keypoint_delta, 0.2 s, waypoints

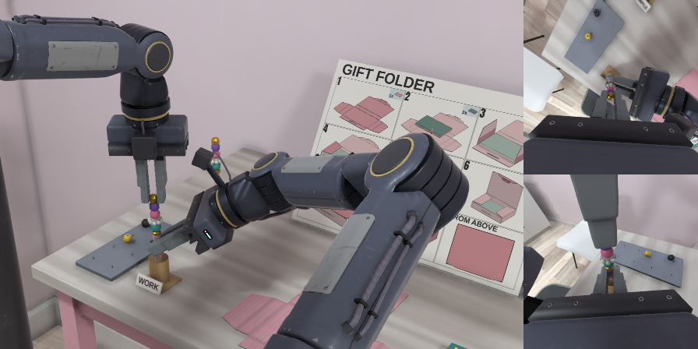R -170 647 1064, -84 53 9, 10 -1 99, 9. L -170 557 1064, 0 100 0, 100 0 -4, 13. Base. Camera 717, -1 44 90, 100 1 0

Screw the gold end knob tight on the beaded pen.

R500502500501499508499499490 L500501500490499485509499514 B500500500
